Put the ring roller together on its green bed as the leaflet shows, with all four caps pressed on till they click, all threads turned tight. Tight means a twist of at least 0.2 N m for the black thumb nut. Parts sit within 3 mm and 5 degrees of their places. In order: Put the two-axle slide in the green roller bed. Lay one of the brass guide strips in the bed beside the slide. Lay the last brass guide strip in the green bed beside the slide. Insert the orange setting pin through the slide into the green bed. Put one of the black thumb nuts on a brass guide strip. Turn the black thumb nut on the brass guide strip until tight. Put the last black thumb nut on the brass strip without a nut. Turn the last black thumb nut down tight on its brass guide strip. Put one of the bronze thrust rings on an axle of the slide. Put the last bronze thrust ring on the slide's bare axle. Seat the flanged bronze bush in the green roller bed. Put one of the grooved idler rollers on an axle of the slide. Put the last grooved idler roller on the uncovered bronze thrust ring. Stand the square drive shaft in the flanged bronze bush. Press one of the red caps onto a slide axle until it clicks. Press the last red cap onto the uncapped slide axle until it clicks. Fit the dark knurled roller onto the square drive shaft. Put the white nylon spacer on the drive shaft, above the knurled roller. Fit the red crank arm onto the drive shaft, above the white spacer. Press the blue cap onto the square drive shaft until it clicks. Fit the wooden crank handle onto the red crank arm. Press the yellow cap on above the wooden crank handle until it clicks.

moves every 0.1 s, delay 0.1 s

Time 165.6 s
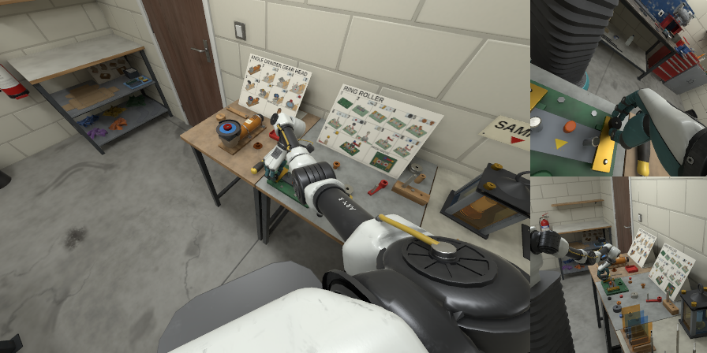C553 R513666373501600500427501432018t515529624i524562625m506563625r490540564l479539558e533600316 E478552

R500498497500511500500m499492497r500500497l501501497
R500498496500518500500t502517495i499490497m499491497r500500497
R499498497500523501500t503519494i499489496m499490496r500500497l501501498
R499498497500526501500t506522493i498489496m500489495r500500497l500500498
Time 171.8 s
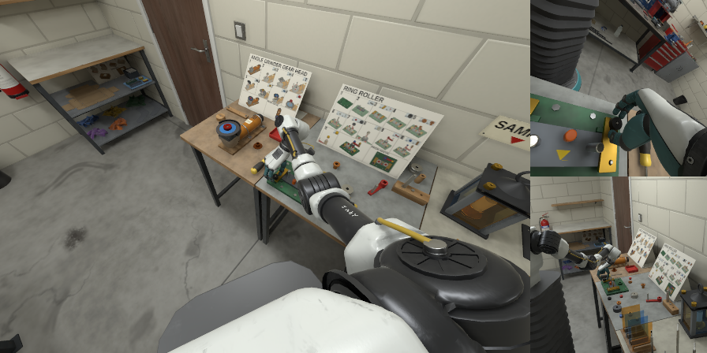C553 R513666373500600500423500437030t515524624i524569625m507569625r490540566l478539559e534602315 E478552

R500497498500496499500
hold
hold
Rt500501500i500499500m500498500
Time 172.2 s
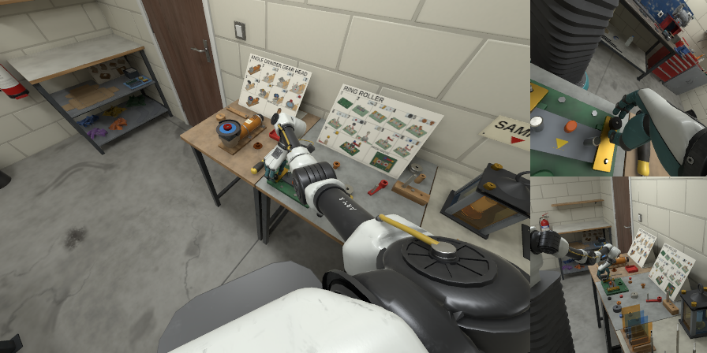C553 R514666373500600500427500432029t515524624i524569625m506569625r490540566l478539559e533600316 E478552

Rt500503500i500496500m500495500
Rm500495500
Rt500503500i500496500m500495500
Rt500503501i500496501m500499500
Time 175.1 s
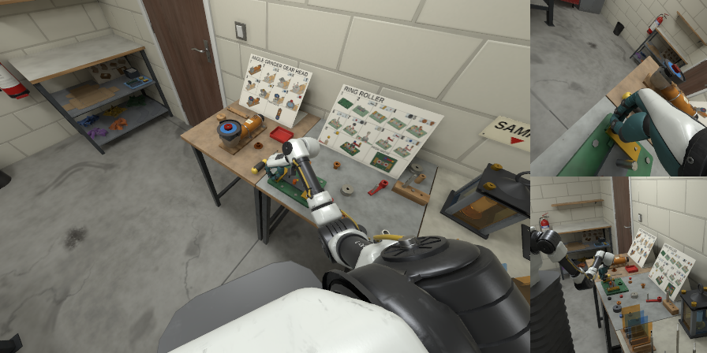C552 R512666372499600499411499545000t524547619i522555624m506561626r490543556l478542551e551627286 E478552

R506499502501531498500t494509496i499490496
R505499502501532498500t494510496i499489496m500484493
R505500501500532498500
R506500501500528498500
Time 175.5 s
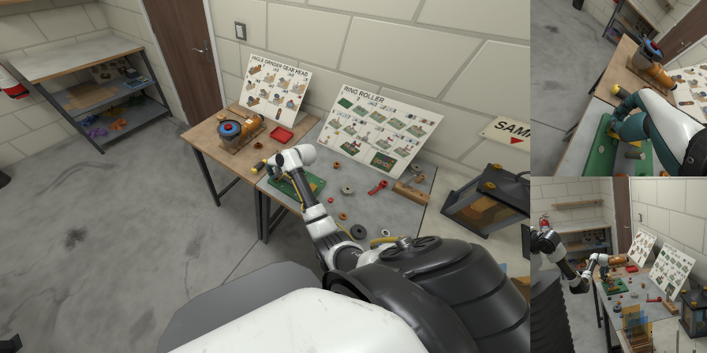C552 R512665373498600500437499578000t524546620i524555625m508562627r490543556l478542551e546631278 E478552

R507501500500523497500t494512495m497483492
R508501499500515497500i497488495
hold
hold
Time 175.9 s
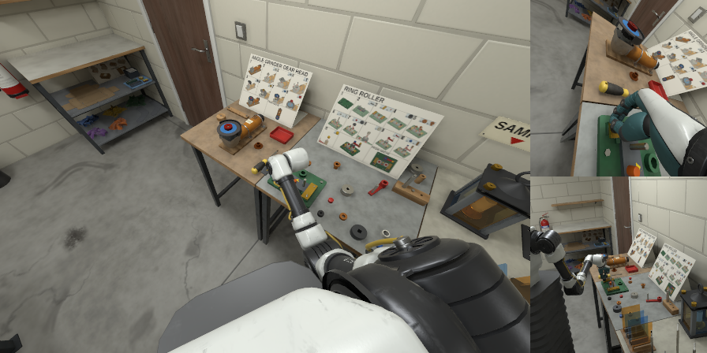C553 R512665373498600500460499592000t525547620i524555625m506562627r490543556l478542551e541632275 E478552

R501498499500500500500
hold
hold
Rm500484493
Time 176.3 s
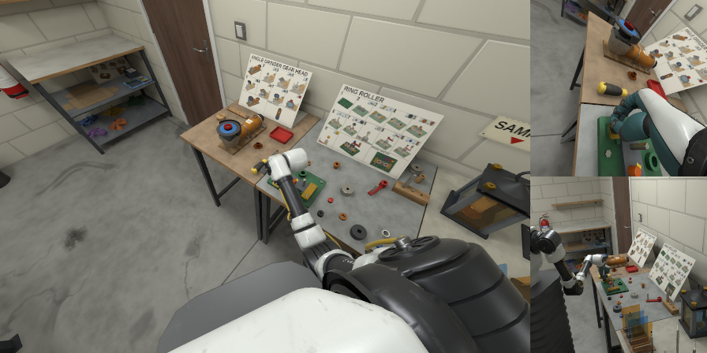C553 R511665373497600501461498592000t524547620i524555625m506561627r490543556l478542551e540632275 E478552

hold
R499498498500500500500
hold
hold
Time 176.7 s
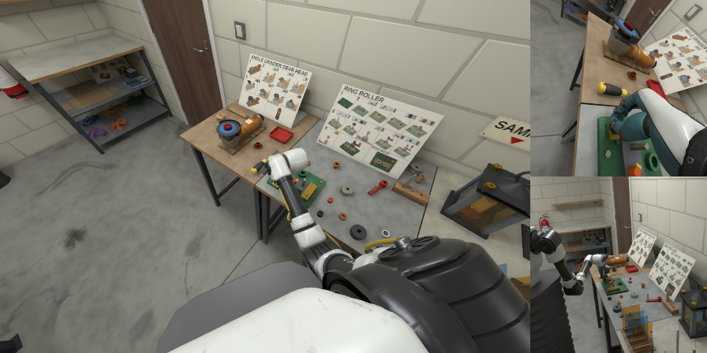C553 R511665373496600501461498592000t523547620i524555625m508559627r490543556l478542551e540632275 E478552

Rt495510495
Ri497489496
R503500496499485495500t494505496i498493497m498489494r500500501l500500501
R508503495500465495500t493491501i500503500m499499497r500500503l500499503
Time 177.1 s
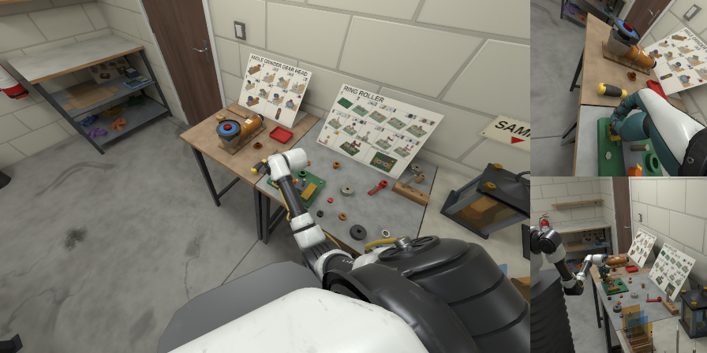C553 R511665373497600501456498590000t522548619i523556626m507559627r490543556l478542551e541632275 E478552

R510503496500450496500t493477504i501513501m500508499r500498508l501498507
R510502496499446498500t492473505i501514501m500510500r500498505l501498504
R508502498499445498500t490468507m499509500
R504505498499446499500t491470506i500503500m499504500r500500502l500500502
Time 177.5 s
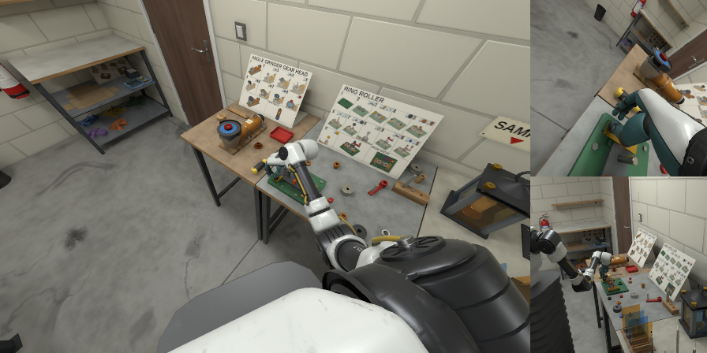C552 R513664374500600501409500541018t518536620i524570627m507568625r490541563l479539556e551626289 E478552

R502506499499446499500t492474505l500500502
R500503500499447500500t497491502i500499499
R499497500499450501500t502506500r500500502l500500502
R499497497499453501500t503510499
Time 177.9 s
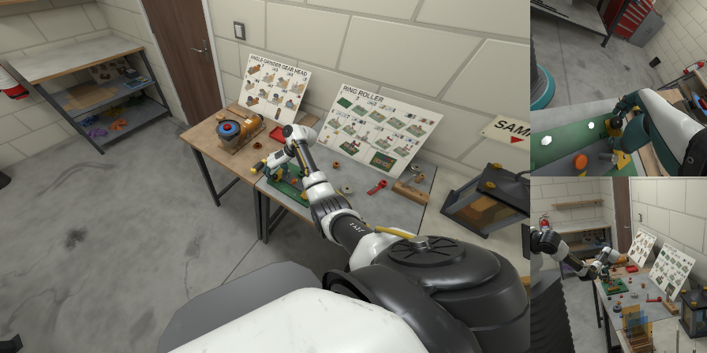C553 R513666373501600500405501470038t512516625i524570626m506569625r490541565l478539559e543614305 E478552

R499497497500461500500t503508499r500499501
R499497499500471500500i500499500
R499497500500482500500t501502500
hold
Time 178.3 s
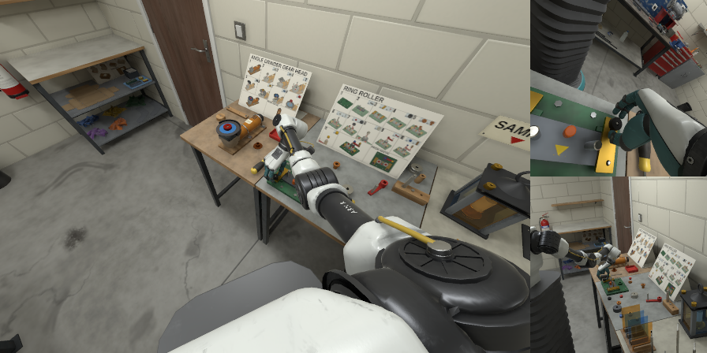C553 R513666373500600500426500433030t515524624i524569626m506569625r490540566l478539560e534601316 E478552

R500498498500498499500
hold
hold
Rt500504501i500494500m500495500
Rt500504500
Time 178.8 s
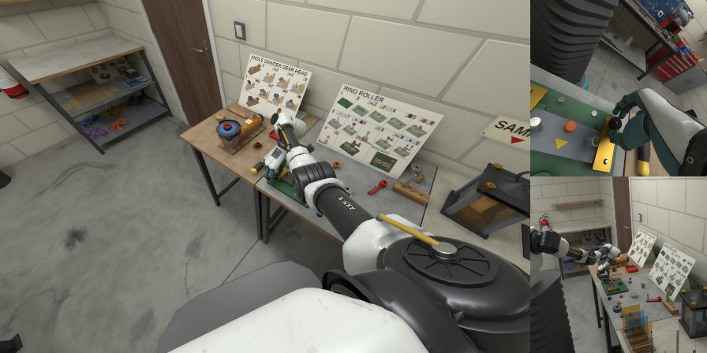C553 R513666373500600500427500432029t515525624i524568626m506569625r490540566l478539560e533600316 E478552

Rt500504500i499494500m500495500
Rt500501500i499494500m500495500
Ri500499500m500495500
Rt500502499i500497499m500499499
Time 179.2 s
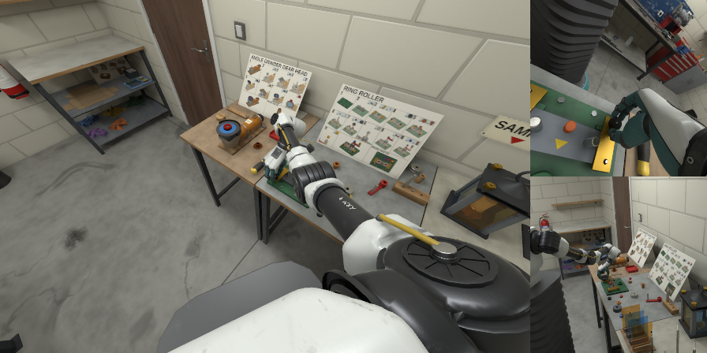C553 R513666373500600500427500432021t515527625i524562626m506562626r490540566l478539560e533600316 E478552

R500498499t501512497i499494498m500496498r500501498l501500498
Rt502519494i498490496m500493496r500500497
R500498499500502500500i498491497r500500497l501500497
R500498497501509500500t502517495i498490497m500492497r500500497
R500497496501516500500r500500497l500500498
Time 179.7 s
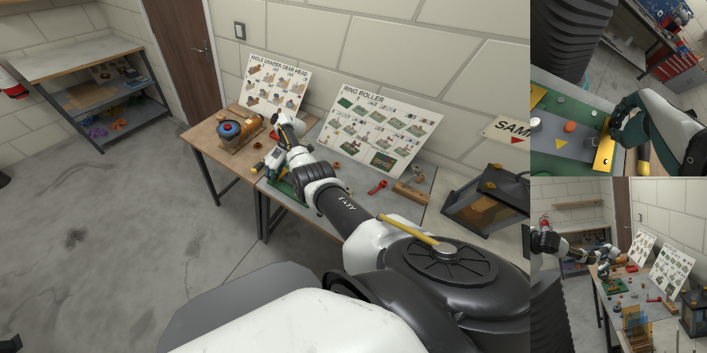C553 R513666373501600500425500433018t515529624i524562626m506563625r490540563l479539557e534602315 E478552

R500497496500522500500t502517495i498489497m499491497r500500497l500500498
R499498497500525500500t505520494m499490496r500500497l500500498
R499498498500527500500t507523493i498489496m499488495r500500497l500501498
R499498499501529501500t509524492m499487494l500501498
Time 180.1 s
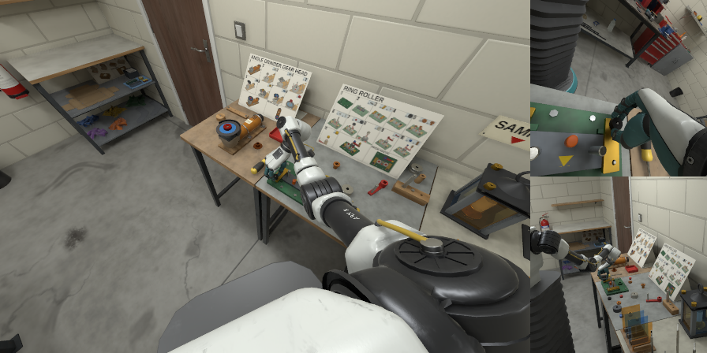C553 R513666372501600500409501459017t511529624i524559625m506563626r491540559l479540554e542613306 E478552

R499498500501530501500r499501498l500501498
R498498500500530500500m499486494l500501498
R498498500500530500500
R498498500501529500500t511524492r500501499l500501499
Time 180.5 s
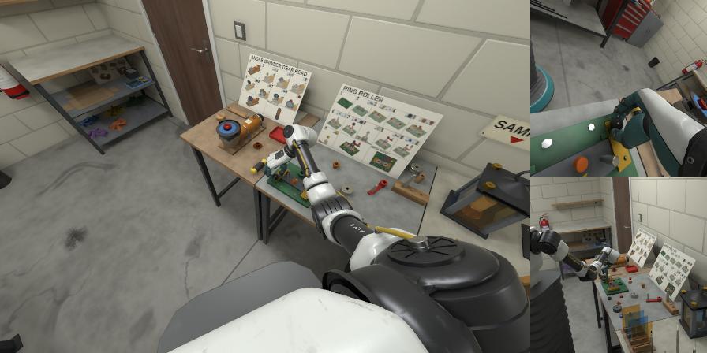C553 R513666372501600499400501498016t509530624i524558625m506564625r490541557l478541552e548621297 E478552

R499498500501522500500
R500497501501516500500
R500498502501512500500i499495498m500485493r500502499
R501498503501511500500t501520492i499494498m500482492
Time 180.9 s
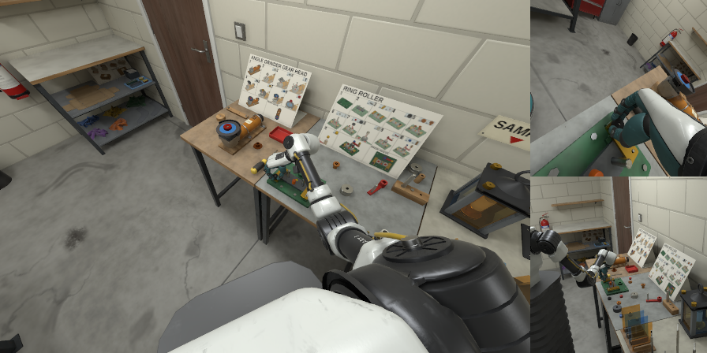C552 R513666372500600500403500526011t519533623i523555624m506564626r490542556l478542551e551625291 E478552

R501498503500510500500
R502497503500512499500t496516494m498482492
R502497503501519499500
R503498503501526499500
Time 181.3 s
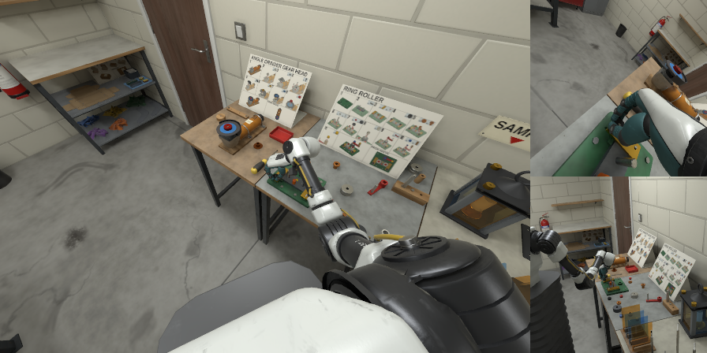C552 R513666372499600499409500541006t521537622i523553623m507564625r490543556l478542551e551627287 E478552

R503498504501531499500t495516494i499497499m498481491
R504498504501530498500i500499500m498481492
R505498504501524498500t498518493i499495498m499484494
R505498504501516498500
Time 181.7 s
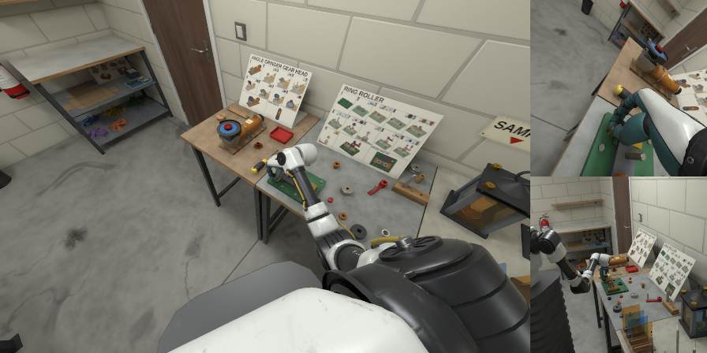C552 R512666372499600500431499572005t520538622i523551623m506564626r490543556l478542551e548631280 E478552

R506498503501512498500
R506498503501511498500m498482492
R506499503500511498500
R506499503500511498500
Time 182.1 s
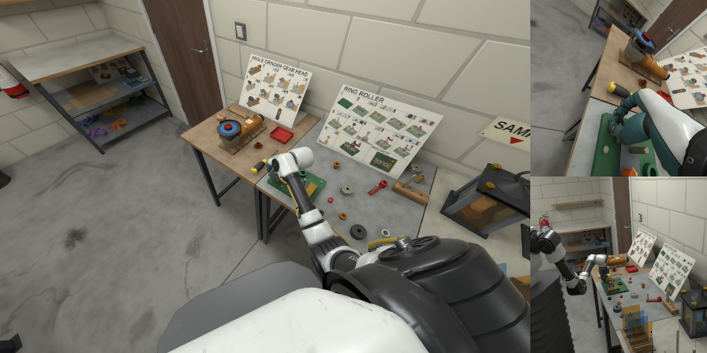C552 R512666372498600500444499583004t520538623i523550623m508565627r490543556l478542551e545632277 E478552

R506499503500509497500
R507499503500507497500
R507499503500507498500
R508499503500507498500
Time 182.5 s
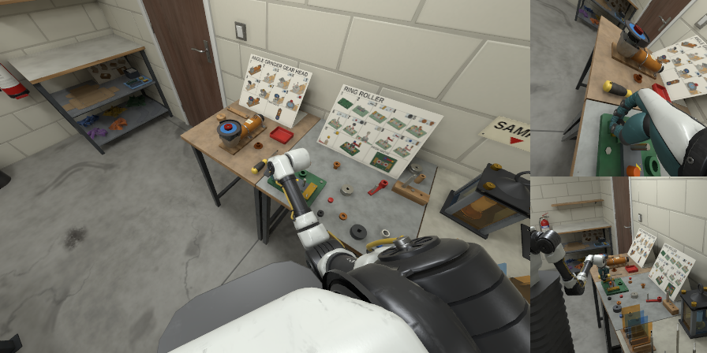C552 R512666373499600500453500588004t520538623i522549622m508565627r490543556l478542551e543632276 E478552

R508499502500506498500
R509499501500506497500
Ri499494498m498483493
hold
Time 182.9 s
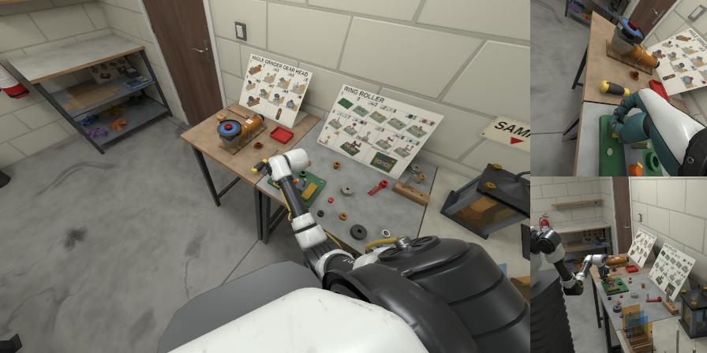C553 R512665373498600500461499592001t522542621i523552624m508564627r490543556l478542551e541632275 E478552

hold
R501498499500500500500
hold
Rt497514494i498491497
Rt497514494m497484493
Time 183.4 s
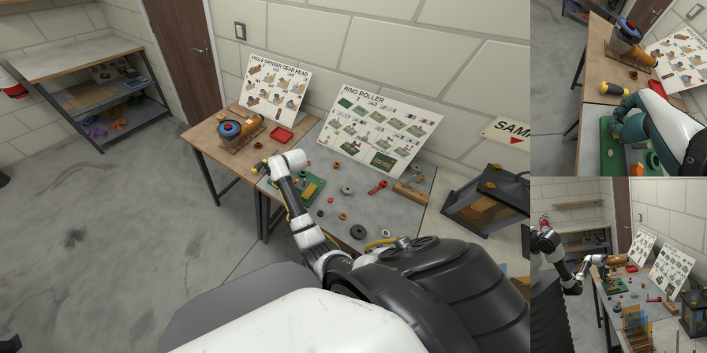C553 R511665372497600500461499592000t521543621i523552624m509562627r490543556l478542551e540632275 E478552

Rt497515494
R499498498500500500500i498491496
Ri498490496m498483492
R501499498
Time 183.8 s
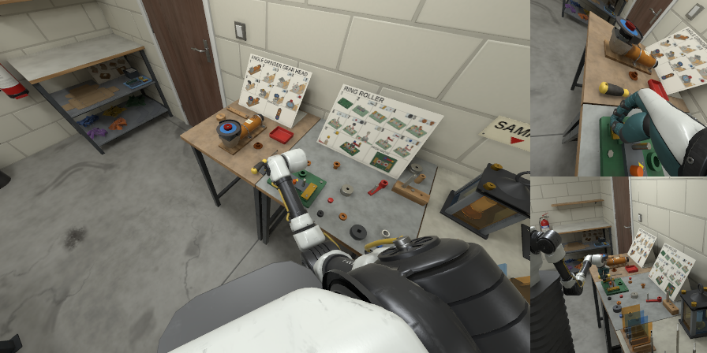C553 R510665373496600500461498592000t519544621i524553625m507560627r490543556l478542551e540632275 E478552

hold
Ri497490496
R505500497500500497500t497509495i498493497m498488494r500500501l500500501
R511501498500500496500t496496500i499503500m499498497r500497503l501498503
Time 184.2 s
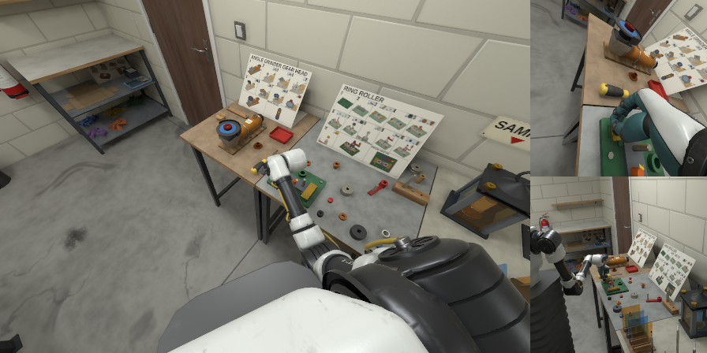C553 R510665373496600501461498592000t520545621i524553625m507559626r490543556l478542551e540632274 E478552

R513502498500487495500t495482502i501514501m500507498r500496506l501499505
R512502498500467496500t494478503i500516501m500509499r500499505l500498504
R509502498499452497500t491474504m499507499r500500504
R506503499499446498500t489479503m499505500r500500502l500500502
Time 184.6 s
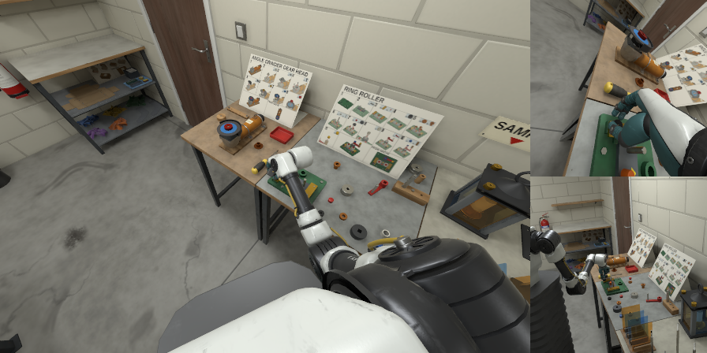C552 R514665373500600500431500572028t517526623i525569626m507569625r490540562l478540556e548630281 E478552

R500501500499445500500t496493501i500501499m499501500r500500502l501500502
R497499500500445500500t500502500r500500502
R497498499500446500500t502505500m500499500r500500502l500500502
R499497498500447500500t502505500i499499500r500500502
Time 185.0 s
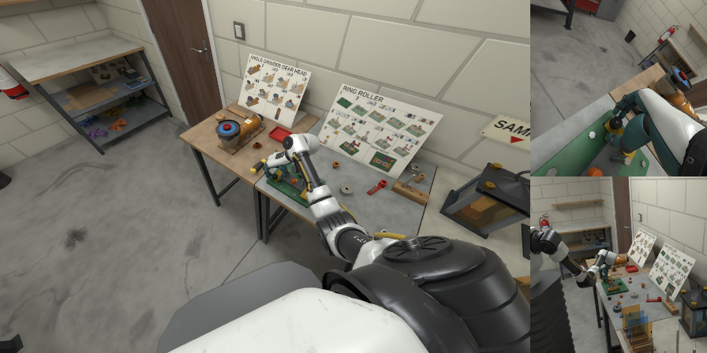C553 R513666373501600501400501507033t514522624i524570625m506570625r490540565l479540558e548621296 E478552

R501497498499449500500l500500501
R501498498499452500500l501499501
R500498498499460500500
R499497499499469500500
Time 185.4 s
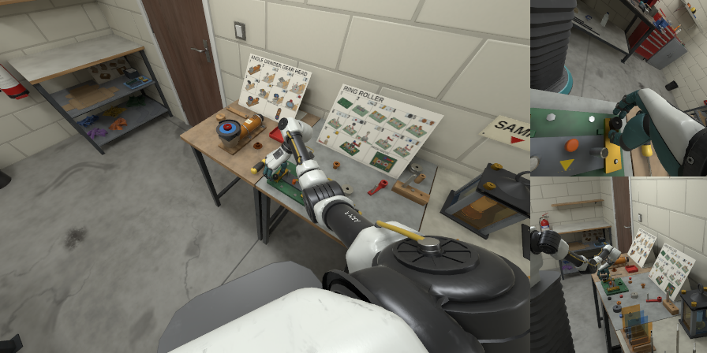C553 R513666373500600500419500441030t515524624i523569625m506569625r490540566l479539560e537607311 E478552

R499497499499481500500
R499497499
hold
hold
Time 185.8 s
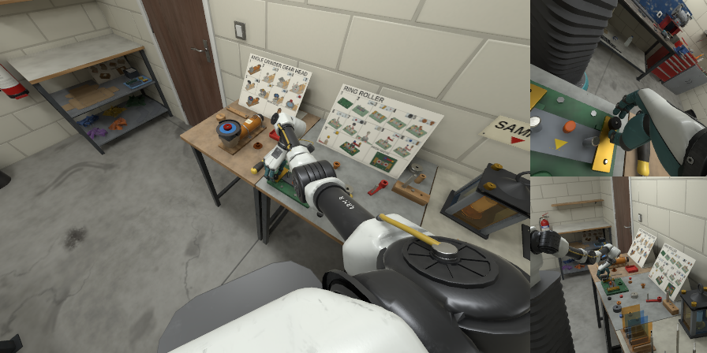C553 R513666373500600500427500432030t515524624i523569625m506569625r490540566l479539560e533600316 E478552

hold
Rt500503500i500495500m500496500
hold
Rt500503500i500495500m500496500
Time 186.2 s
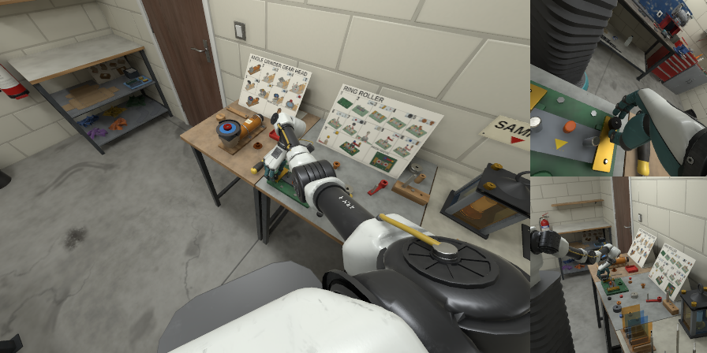C553 R513666373500600500426500432024t515526624i523565625m506566625r490540566l479539560e533600316 E478552

Rt500503500i500495500m500496500
Ri500497500m500496500
Rt500498500i500500499m500495500
Rt501503500i500496499m500499500
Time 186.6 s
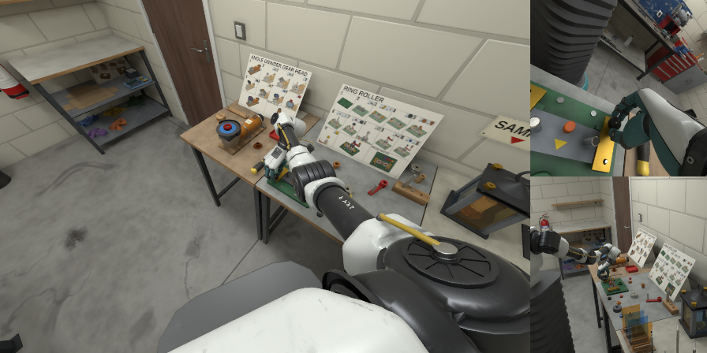C553 R513666373500600500426500432021t515527624i524563626m506563626r490540566l479539560e533600316 E478552

Rt501513497i499492498m500495498r500500498l500500498
Rt502518495i498490497m499493496r500500497
Rr500500497l501500497
R500498498501504500500i498490497m500492497r500500497
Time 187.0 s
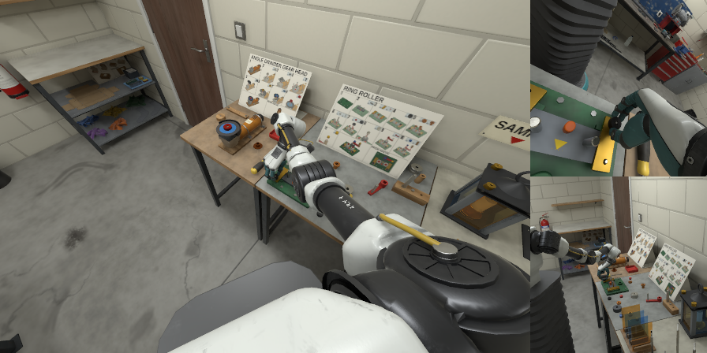C553 R513666373500600500426500432018t515529624i524562625m506562625r490540563l479539558e533600316 E478552

R500498496501511500500r500500497l501501497
R500498496500519500500t502517495i499489497r500500497
R500498496500524500500t504520494i498488496m499490496r500500497l500500498
R500498497500526500500t506523493m499489495r500500497l500500498
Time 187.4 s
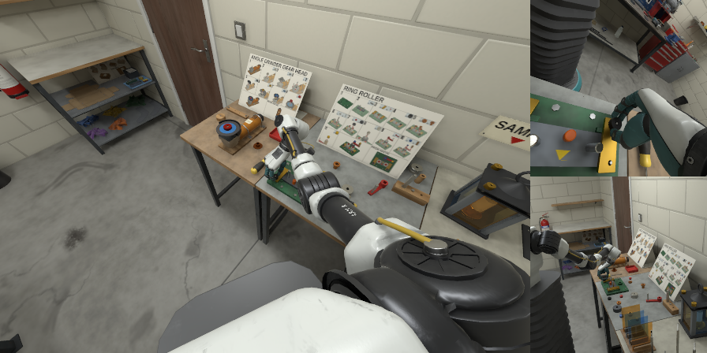C553 R513666372500600500411500454017t510529624i524560625m506563625r491540559l479539554e539609310 E478552

R499498498500528500500t508524492i498489496m499488494l500500498
R499498499500529500500t511524492r499501498l500501498
R499498499500530500500
R499498499501526500500
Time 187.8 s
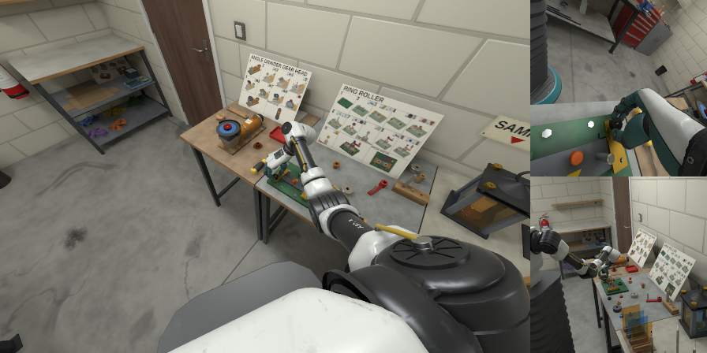C553 R513666372501600500401501486016t510529624i524559625m506563625r490540557l479540552e546618301 E478552

R499498499501519500500t511523492m499487494r500502499l500501499
R499498500501513500500
R499498500500511500500
R499498500500511500500t514524492m500485494r500501499
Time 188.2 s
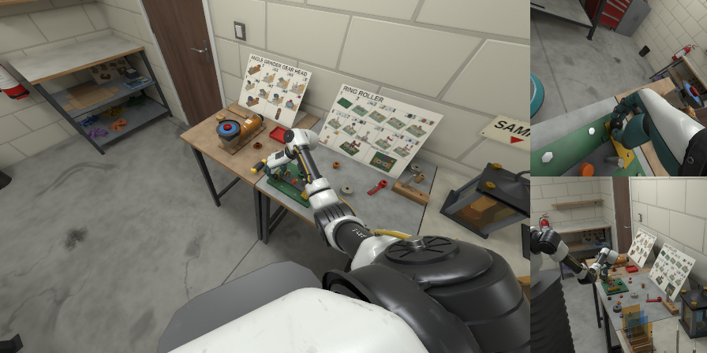C553 R513666372501600500400501507016t510530623i524557624m506564625r490542556l478541551e549621296 E478552

R499498500500511500500
R499498501501511500500t507523492
R500498502501511500500t502520493
R500498502501511500500t498517494m498484493
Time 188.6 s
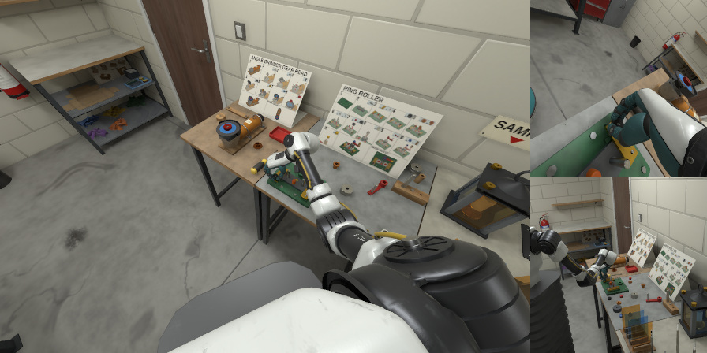C552 R513666372500600499403500523005t524538622i523554623m507563625r490543556l478541551e551624293 E478552

R502497502501511500500t494515494i498493498m499486495
R502497503501511499500
R503498503501510499500
R502498503501514499500t496517494i499493498m498484494
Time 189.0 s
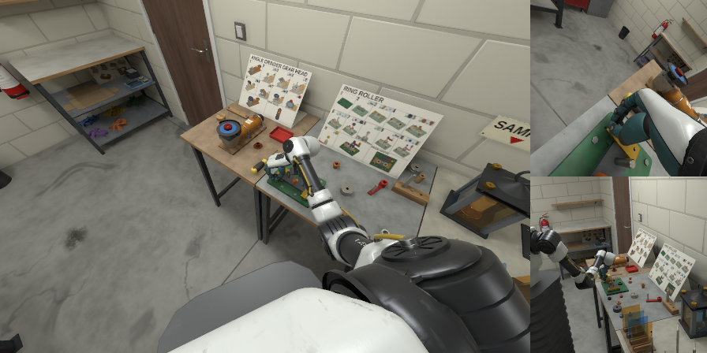C552 R513666372500600500406500535005t523538622i523553624m507563626r490543556l478541551e551626289 E478552

R503498503501522499500
R503498504500529499500
R505499503500532498500t495512495i498493497m500484493
R505499503501528498500m500483493
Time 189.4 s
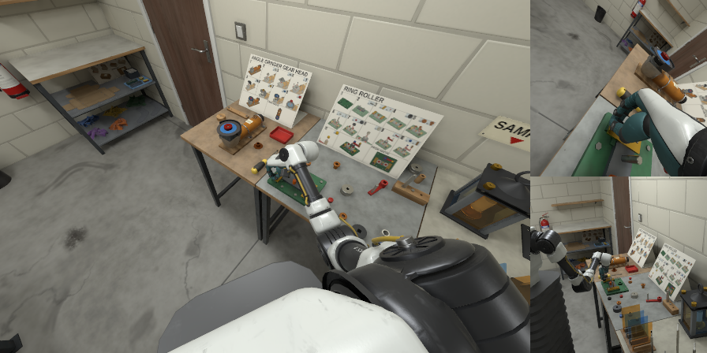C552 R512666372499600499424500565000t523543621i523551624m506563627r490543556l478541551e550629283 E478552

R505500502501520498500
R506500502501514498500t496514494i499492497
R507500501500511498500m498483493
R507500501500511498500i498490496
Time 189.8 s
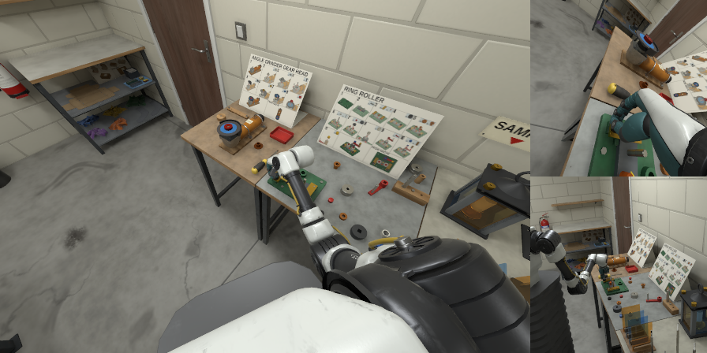C552 R512665373499600500440499580000t523547620i524553625m507562627r490543556l478541551e546631278 E478552

R507501501500511498500m498482492
R507501500500513498500i497488495
R508501500500515498500
R509501499500514498500
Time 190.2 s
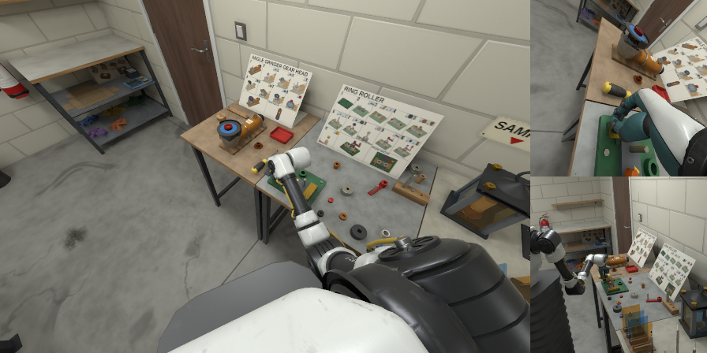C553 R512665373498600500455499589000t523547620i523555626m508562627r490543556l478541551e543632276 E478552

hold
hold
hold
R508501498
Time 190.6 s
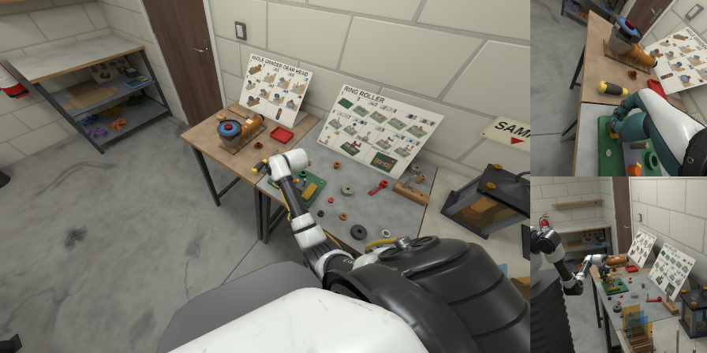C553 R512665373498600501461499592000t524547620i523553625m507562627r490543556l478541551e541632275 E478552

R501498499500500500500
hold
hold
hold
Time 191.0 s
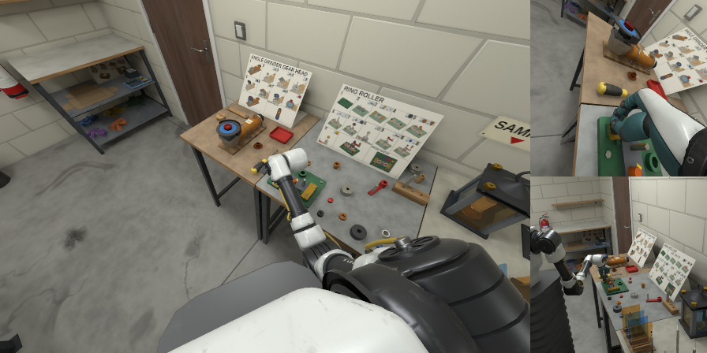C553 R511665373497600501461498592000t523547620i523554625m507560627r490543556l478541551e540632275 E478552

R499498498500500500500
hold
R500498498
Rt496509495
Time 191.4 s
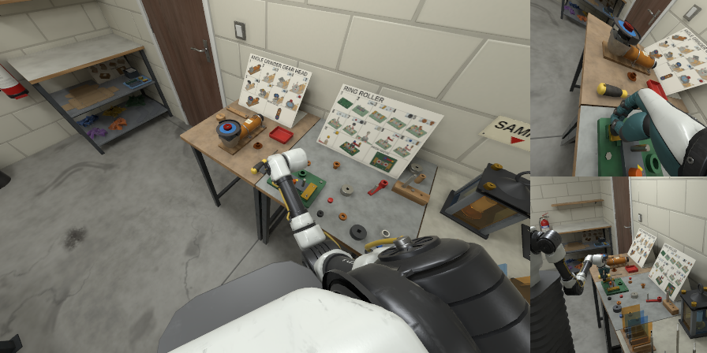C553 R510665373496600501461497592000t522548620i523555626m507558626r490543556l478541551e540632275 E478552

R499498498500500500500i498488495
hold
Rt496508495
hold
Rt497507495i497489496
R502499496499491495500t497505496i498492497m499489494r500500501
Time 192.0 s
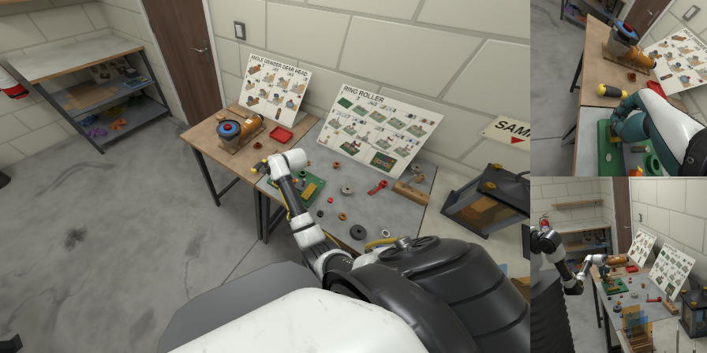C553 R510665374495600501461497592000t520547618i524554626m507556626r490543556l478541551e540632275 E478552

R507502495499473494500t496494501i500502500m499498497r500499502l501499503
R511503494499456495500t496480504i501513501m500508499r500498506l501498507
R511503494499448498500t495473506i502516502m500512500r500497506l500499505
R507503495499446499500t496472507i500513501m500511501r500499507
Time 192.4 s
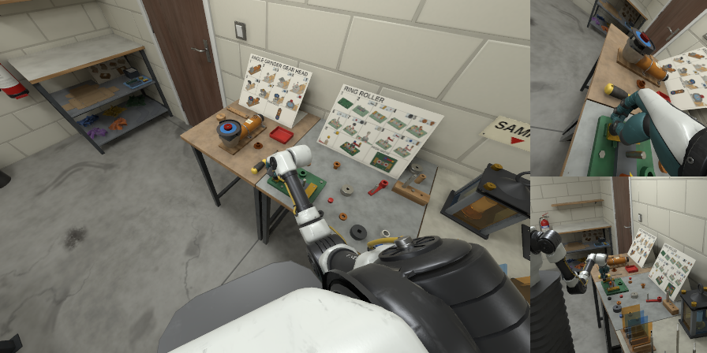C553 R513664374501600501428500569004t518543617i524562626m506562625r490541560l479540556e550629284 E478552

R502505497499446500500t496474506m500506500l500500502
R501506498499446499500t496476506i499501499m500501500r500500502
R499501500499447500500t499493502r500500501
R499497499499448500500t501505500i500499499l500500501
